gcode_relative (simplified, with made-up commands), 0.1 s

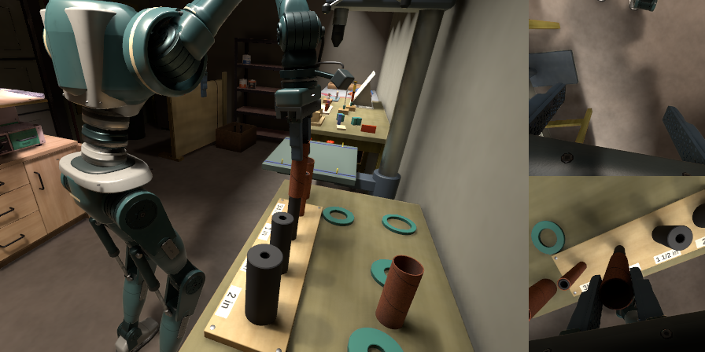R 93 -545 226, 2 -14 -99, -99 -14 0, 31. L 334 55 241, 0 0 -100, 0 100 0, 110. Base. Camera -367 -781 408, 74 52 -43, 59 -80 6

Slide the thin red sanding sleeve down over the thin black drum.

T1 G91 G1 X-0.1 Y0.0 Z-3.4 A-0.2 B-0.1 C0.0 S28.5
